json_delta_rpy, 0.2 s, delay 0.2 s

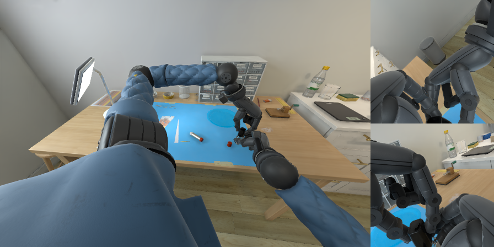R 477 351 114, -15 83 -54, 98 18 0, 23, tips 16 26 124, 25 66 124, 6 66 124, -14 43 56. L 480 358 153, -1 -1 -100, -81 59 0, 5, tips 15 -30 123, 25 -59 124, 6 -45 64, -13 -42 57. Camera 151 84 474, 24 74 -62, 95 -31 0

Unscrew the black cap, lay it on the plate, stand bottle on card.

{"right": {"grip": 0.09}, "left": {"position": {"x": -1.1, "y": 0.7, "z": 0.1}, "rotation": {"roll": -0.1, "pitch": -0.1, "yaw": 18.0}, "grip": 0.00}}
